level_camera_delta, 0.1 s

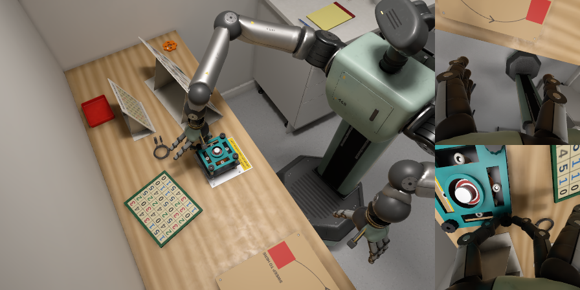R -118 1102 661, -4 100 -2, -90 -5 -43, 19, tips 0 -22 145, 23 104 128, 0 15 148, -23 104 128. L 368 944 257, 0 100 0, -61 0 80, 126, tips 0 76 145, 23 -74 147, 0 -74 147, -23 -74 147. Base. Camera 1222, -3 86 51, 100 4 0

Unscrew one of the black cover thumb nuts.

R501500499500442500485t500506498i500500500m500491497r500500500 L500500500 B500500500
